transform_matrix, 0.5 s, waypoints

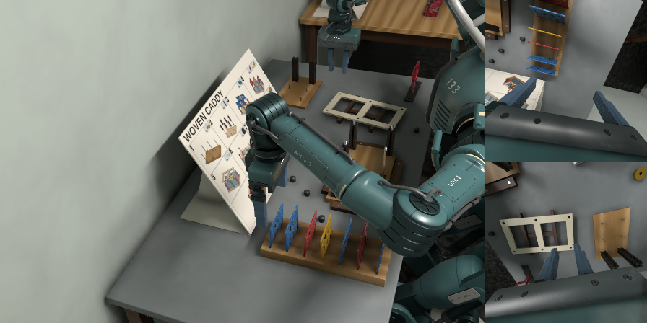R 438 -259 146, -1 0 -100, 100 -4 -1, 30. L 418 398 215, 0 0 -100, 0 100 0, 110. Base. Camera 141 1118 954, 32 -70 -63, -93 -36 -8
right matrix: 0.037 0.999 -0.008 0.438 0.999 -0.037 0.004 -0.259 0.003 -0.008 -1.000 0.146; gripper: 0.030
left matrix: -1.000 0.000 0.000 0.418 0.000 1.000 0.000 0.398 0.000 0.000 -1.000 0.215; gripper: 0.110
base: 0.000 0.000 0.000

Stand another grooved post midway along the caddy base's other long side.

right matrix: 0.046 0.999 -0.002 0.548 0.999 -0.046 -0.002 -0.370 -0.002 -0.002 -1.000 0.120
